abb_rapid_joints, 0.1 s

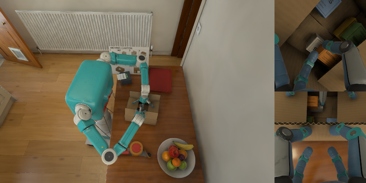R joints 60 54 -50 114 95 -67 110, 418 -98 943, 0 60 -80, 71 -56 -42, 43, tips 0 -27 123, 29 0 123, 0 29 123, -29 0 123. L joints 76 34 -75 99 -97 73 -12, 424 38 843, -2 -21 -98, -1 -98 21, 14, tips 0 14 123, 96 0 109, 0 -14 123, -98 0 106. Torso joints 405. Base. Camera 476 -666 2129, -8 55 -83, 99 17 1
T_ROB_R: MoveAbsJ [60.5,54.4,-50.2,113.9,95.3,-66.7,109.7], vmax, fine, tool0;
T_ROB_R: g_MoveTo 42.6;
T_ROB_R: Set_thumb [0.0,-27.2,122.8];
T_ROB_R: Set_index [28.8,0.0,123.1];
T_ROB_R: Set_middle [0.0,28.8,123.1];
T_ROB_R: Set_ring [-29.1,0.0,123.4];
T_ROB_L: MoveAbsJ [76.1,34.5,-74.9,99.1,-97.2,73.3,-12.0], vmax, fine, tool0;
T_ROB_L: g_MoveTo 14.3;
T_ROB_L: Set_thumb [0.0,14.0,122.8];
T_ROB_L: Set_index [95.8,0.0,108.8];
T_ROB_L: Set_middle [0.0,-13.7,123.1];
T_ROB_L: Set_ring [-98.2,0.0,106.5];
Set_torso [404.6];
Set_base [0.0,0.0,0.0];

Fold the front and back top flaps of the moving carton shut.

T_ROB_R: MoveAbsJ [62.7,51.5,-52.5,113.0,92.7,-67.8,112.8], vmax, fine, tool0;
T_ROB_R: g_MoveTo 44.5;
T_ROB_R: Set_thumb [0.0,-29.5,123.3];
T_ROB_R: Set_index [29.1,0.0,123.1];
T_ROB_R: Set_middle [0.0,28.8,123.0];
T_ROB_R: Set_ring [-29.5,0.0,123.4];
T_ROB_L: MoveAbsJ [75.9,34.4,-75.1,98.8,-97.6,73.1,-12.1], vmax, fine, tool0;
T_ROB_L: g_MoveTo 14.1;
T_ROB_L: Set_thumb [0.0,13.9,122.8];
T_ROB_L: Set_index [97.5,0.0,106.7];
T_ROB_L: Set_middle [0.0,-13.6,123.1];
T_ROB_L: Set_ring [-92.7,0.0,110.4];
